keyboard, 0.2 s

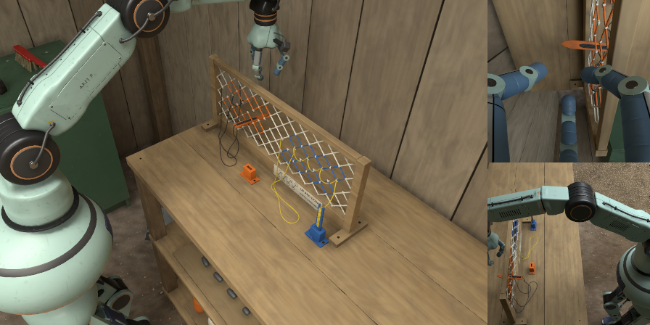R 49 654 1095, 0 100 0, -100 0 -7, 40, tips 0 -36 147, 21 12 147, -21 12 147. Base. Camera 1742, -1 68 74, 100 1 0

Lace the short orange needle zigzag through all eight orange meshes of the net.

> d6 f42 w2 q13 j2
